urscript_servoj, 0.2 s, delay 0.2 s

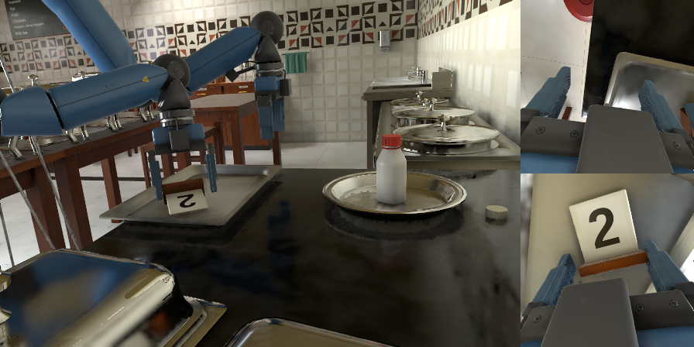R joints -49 21 81 -11 -105 108, 420 109 29, 11 -17 -98, -88 -48 -1, 94. L joints 16 22 93 0 -115 -16, 538 344 103, 0 0 -100, 0 -100 0, 94. Torso joints 682. Camera 794 -576 259, -30 92 -26, 95 29 -7
servoj([-0.8530, 0.3605, 1.4172, -0.2005, -1.8324, 1.8811]) # right
rq_move(0) # right
servoj([0.2730, 0.3899, 1.6211, -0.0001, -2.0115, -0.2729]) # left
rq_move(0) # left
set_torso([0.682])

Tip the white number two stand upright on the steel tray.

servoj([-0.7885, 0.3305, 1.4721, -0.0807, -1.8095, 1.8460]) # right
